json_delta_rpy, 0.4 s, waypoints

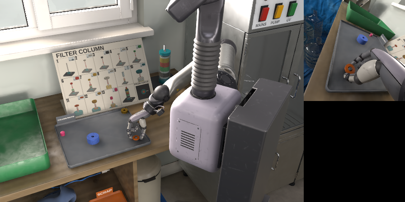R 369 -115 19, -15 31 -94, 86 51 3, 16, tips 13 19 105, 13 59 106, 5 37 63, -8 34 56. Base. Camera -243 683 811, 47 -71 -53, -83 -55 -1

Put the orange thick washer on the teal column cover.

{"arm": {"position": {"x": 0.1, "y": -0.7, "z": 5.0}, "grip": 0.00, "thumb": {"thumb_x": 0.0, "thumb_y": 6.0, "thumb_z": -1.0}, "index": {"index_x": 0.0, "index_y": -6.0, "index_z": -1.0}, "middle": {"middle_x": 0.0, "middle_y": 0.0, "middle_z": -4.2}, "ring": {"ring_x": 0.0, "ring_y": 0.0, "ring_z": -3.4}}, "base": {"forward": 0.3, "left": -0.2, "turn_left": 0.0}}
